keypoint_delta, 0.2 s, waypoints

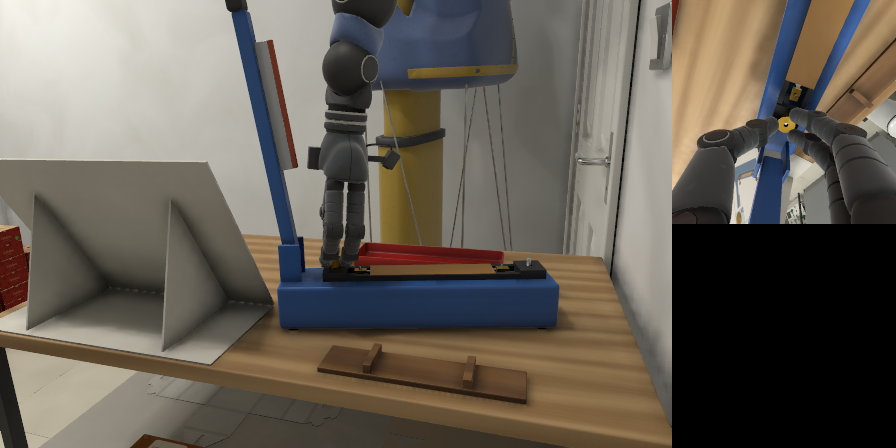R -12 247 739, -12 99 -3, 19 -1 -98, 12, tips 0 -18 176, 15 16 178, -15 16 177. Base. Camera 356, -1 27 96, 100 4 0

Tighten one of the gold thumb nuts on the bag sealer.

R499500494511500499491500522t500510496i500492497m500494498 B500500500
